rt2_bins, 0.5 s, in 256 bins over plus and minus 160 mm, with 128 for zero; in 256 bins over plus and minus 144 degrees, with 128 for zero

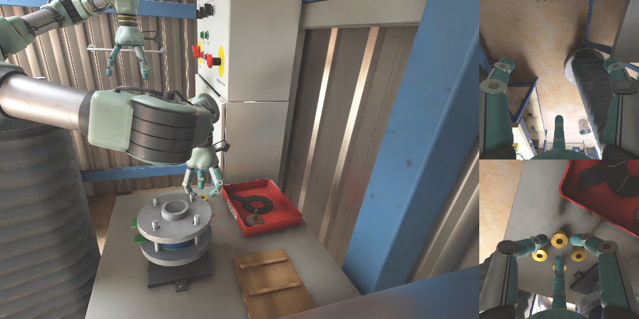R 502 -205 52, 0 0 -100, -29 -96 0, 42, tips 0 -29 146, 25 14 146, -25 15 147. L 438 222 329, 0 0 -100, 21 -98 0, 142, tips 0 82 147, 71 -41 147, -71 -41 147. Base. Camera 235 -782 462, 51 74 -43, 84 -54 5

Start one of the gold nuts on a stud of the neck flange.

0 128 128 115 128 128 128 179 128 128 128 128 128 128 128 128 128 128 128 128 128 128 128 0 128 128 128 128 128 128 128 128 128 128 128 128
